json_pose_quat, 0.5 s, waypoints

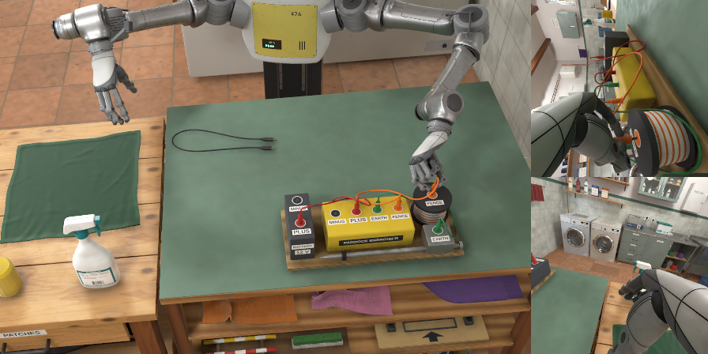R 703 -350 295, 0 37 -93, 100 0 0, 104, tips 9 -10 133, 25 112 135, 7 113 135, -11 113 131. L 768 478 114, 70 39 -60, -53 85 -7, 0, tips 18 -40 122, 21 -61 124, 7 -49 67, -11 -46 60. Base. Camera 1958 244 1459, -66 -12 -74, -14 99 -4
{"right": {"position": [0.703, -0.350, 0.295], "rotation": [0.133, -0.695, -0.694, -0.136], "gripper": 0.104, "thumb": [0.009, -0.010, 0.133], "index": [0.025, 0.112, 0.135], "middle": [0.007, 0.113, 0.135], "ring": [-0.011, 0.113, 0.131]}, "left": {"position": [0.768, 0.478, 0.114], "rotation": [0.440, -0.262, 0.854, 0.093], "gripper": 0.000, "thumb": [0.018, -0.040, 0.122], "index": [0.021, -0.061, 0.124], "middle": [0.007, -0.049, 0.067], "ring": [-0.011, -0.046, 0.060]}, "base": [0.000, 0.000, 0.000]}

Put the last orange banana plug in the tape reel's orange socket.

{"right": {"position": [0.704, -0.350, 0.295]}, "left": {"position": [0.768, 0.478, 0.112], "rotation": [0.451, -0.261, 0.848, 0.093], "thumb": [0.021, -0.062, 0.111], "index": [0.023, -0.042, 0.113], "middle": [0.007, -0.048, 0.067], "ring": [-0.011, -0.047, 0.059]}}
